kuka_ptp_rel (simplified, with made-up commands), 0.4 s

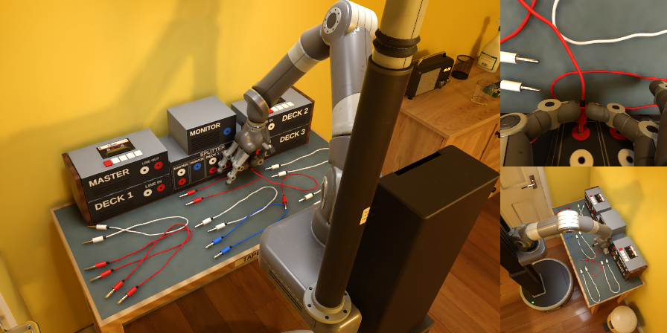R joints 38 48 30 107 -46 36 -84, 592 -107 47, 8 5 -100, 0 100 5, 5, tips 0 -16 159, 30 96 175, 0 12 161, -30 96 175. Torso joints 802. Camera -363 570 996, 63 -45 -63, -55 -83 4

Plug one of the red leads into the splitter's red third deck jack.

PTP_REL {A1 0.81, A2 0.98, A3 1.12, A4 -1.49, A5 -0.06, A6 1.62, A7 -3.18}
GRIP(0.0)
SET_thumb({thumb_x 0.0, thumb_y 0.9, thumb_z -0.8})
SET_index({index_x 0.0, index_y -1.8, index_z 0.9})
SET_middle({middle_x 0.0, middle_y -0.2, middle_z -0.9})
SET_ring({ring_x 0.0, ring_y -1.8, ring_z 0.8})
